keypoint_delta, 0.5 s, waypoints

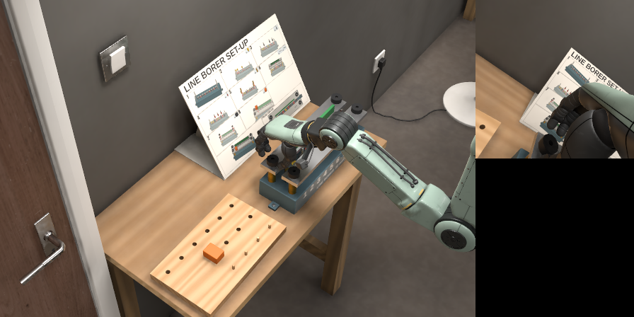R 87 1274 1189, -16 97 16, -71 -22 67, 40, tips 19 26 149, 30 85 150, 8 85 150, -14 48 79. Base. Camera 1426, 0 73 68, 100 0 0

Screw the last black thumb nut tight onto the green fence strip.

R484506517515493493548517444t501510500i500488500m500490500r500501500 B500500500
